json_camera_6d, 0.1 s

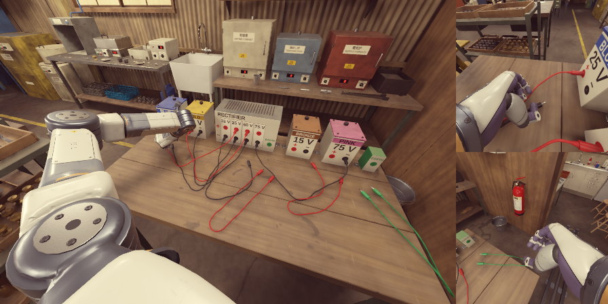R 522 112 240, 4 32 95, 100 6 -7, 22, tips 15 29 124, 21 65 126, 4 65 125, -12 66 122, -28 68 109. L -287 -48 821, -8 33 94, 97 -19 15, 12, tips 17 -28 106, 17 -66 108, 6 -44 74, -10 -40 66, -22 -39 59. Base. Head 39 41. Camera 544, 0 -75 -66
{"right": {"position": [0.522, 0.112, 0.240], "rotation": [0.082, -0.947, 0.312, 0.996, 0.063, -0.068], "gripper": 0.022, "thumb": [0.015, 0.029, 0.124], "index": [0.021, 0.065, 0.126], "middle": [0.004, 0.065, 0.125], "ring": [-0.012, 0.066, 0.122], "little": [-0.028, 0.068, 0.109]}, "left": {"position": [-0.287, -0.048, 0.821], "rotation": [-0.225, -0.926, 0.304, 0.971, -0.187, 0.151], "gripper": 0.012, "thumb": [0.017, -0.028, 0.106], "index": [0.017, -0.066, 0.108], "middle": [0.006, -0.044, 0.074], "ring": [-0.010, -0.040, 0.066], "little": [-0.022, -0.039, 0.059]}, "base": [0.000, 0.000, 0.000], "head": [0.674, 0.719]}

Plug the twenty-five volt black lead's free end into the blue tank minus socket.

{"right": {"position": [0.522, 0.112, 0.240], "rotation": [0.082, -0.947, 0.312, 0.996, 0.063, -0.068], "gripper": 0.021, "thumb": [0.015, 0.028, 0.124], "index": [0.021, 0.065, 0.126], "middle": [0.004, 0.065, 0.125], "ring": [-0.012, 0.066, 0.122], "little": [-0.027, 0.068, 0.109]}, "left": {"position": [-0.275, -0.033, 0.813], "rotation": [-0.273, -0.919, 0.284, 0.950, -0.211, 0.229], "gripper": 0.012, "thumb": [0.017, -0.028, 0.107], "index": [0.017, -0.066, 0.108], "middle": [0.006, -0.044, 0.074], "ring": [-0.010, -0.040, 0.065], "little": [-0.021, -0.039, 0.059]}, "base": [0.000, 0.000, 0.000], "head": [0.675, 0.720]}
